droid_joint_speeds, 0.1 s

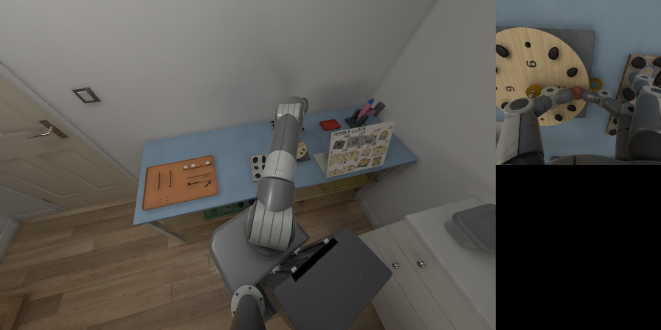R joints 47 78 -15 48 0 67 -56, 505 -580 52, 0 1 -100, 93 -37 0, 12, tips 0 -20 158, 30 95 176, 0 16 160, -30 95 176. Torso joints 882. Base. Head -34 57. Camera -1 117 938, 46 -31 -83, -56 -83 0

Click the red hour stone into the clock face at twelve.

[0.00, 0.01, 0.00, -0.01, 0.00, 0.01, 0.00, 1.00, 0.000, -0.035, 0.016, 0.000, 0.000, 0.000, 0.000, 0.065, 0.031, 0.000, 0.000, 0.000, 0.001, 0.000, 0.000, 0.00, 0.00, 0.00]
